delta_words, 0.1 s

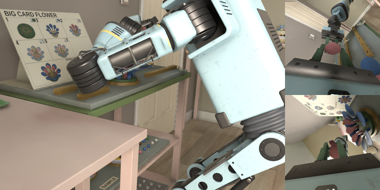R -22 74 1391, -64 8 -76, 26 96 -12, 28. L -3 63 1335, 20 8 98, 24 96 -12, 50. Base. Camera 1085, 1 25 97, 100 -5 0

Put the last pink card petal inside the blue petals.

R right 9 up 1 away 9 tipaway 0 L right 0 close 3 B500500500
